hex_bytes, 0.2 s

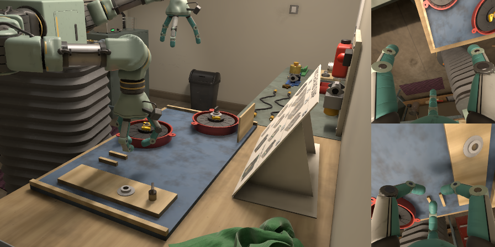R -122 371 761, 0 100 0, -97 0 -25, 34, tips 0 -25 133, 22 12 132, -22 13 132. L -25 163 1257, 0 100 0, -20 0 -98, 142, tips 0 82 147, 71 -41 147, -71 -41 147. Base. Camera 452, 1 37 93, 100 -3 0

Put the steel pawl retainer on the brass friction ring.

A888D885F7FD7E67B6C28800800800800800800800800800800800800800800800000800800800800800800800800800800800800
